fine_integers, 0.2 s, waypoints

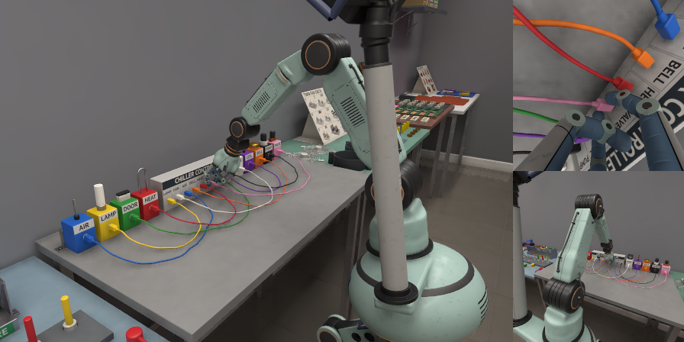R 563 0 861, 51 1 -86, 86 2 51, 29, tips 0 28 102, 17 9 147, -17 10 147. Base. Camera -253 933 1354, 53 -77 -34, -82 -57 1
56319,-25,86072,18967,19476,5309,2869,0,2839,10244,1657,929,14660,-1701,983,14679,0,0,0

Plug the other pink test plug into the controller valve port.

54965,-62,85832,19355,19475,5064,2903,0,2828,10204,1646,926,14672,-1747,1008,14700,-4,-1,0
